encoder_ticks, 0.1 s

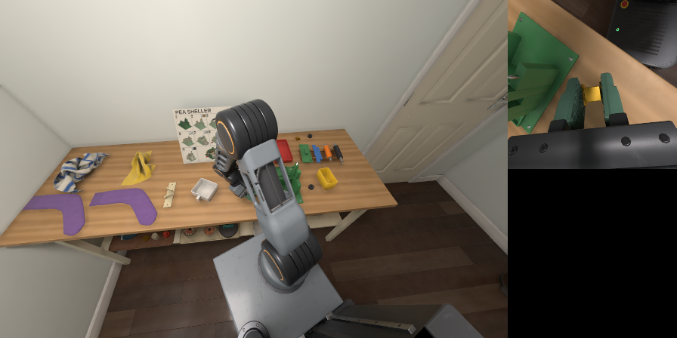R joints -5 32 123 -24 59 4, 343 -38 106, -46 -39 -80, -40 89 -21, 23. Torso joints 584. Base. Camera 7 131 756, 56 -29 -78, -46 -89 0
1986,2410,3447,1780,2723,2091,23,584,0,0,2048

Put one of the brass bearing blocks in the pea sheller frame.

2098,2365,3459,1763,2730,2081,0,584,0,0,2048
